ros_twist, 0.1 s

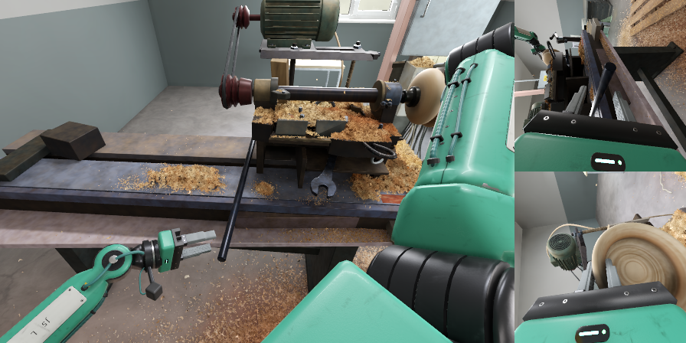R 342 -1001 337, 94 -10 -34, -34 0 -94, 21. L 474 -194 34, -22 -94 -28, 21 23 -95, 52. Camera 120 -59 559, 59 -50 -63, -65 -76 0

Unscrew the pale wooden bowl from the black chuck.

right_twist: {linear: {x: -0.001, y: 0.000, z: 0.000}, angular: {x: 0.00, y: 0.00, z: 0.00}}
right_gripper: {position: 0.000}
left_twist: {linear: {x: -0.027, y: -0.141, z: -0.059}, angular: {x: -0.13, y: 0.04, z: 0.02}}
left_gripper: {position: 0.052}
